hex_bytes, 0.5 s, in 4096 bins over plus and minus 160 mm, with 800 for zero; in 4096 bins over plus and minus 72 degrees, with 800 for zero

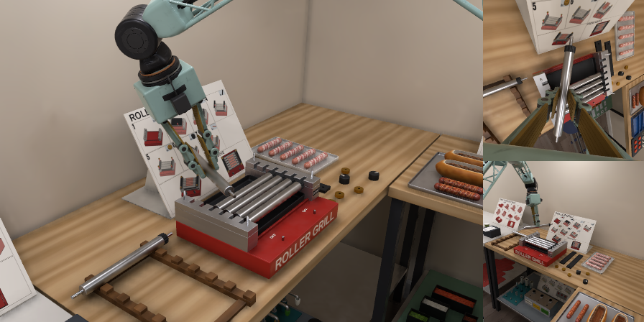R -79 486 1028, 34 92 18, 82 -38 42, 24. Base. Camera 688, 1 42 91, 100 -1 0

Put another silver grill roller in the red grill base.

A12B1B96B71B5B4C51FFF800800800
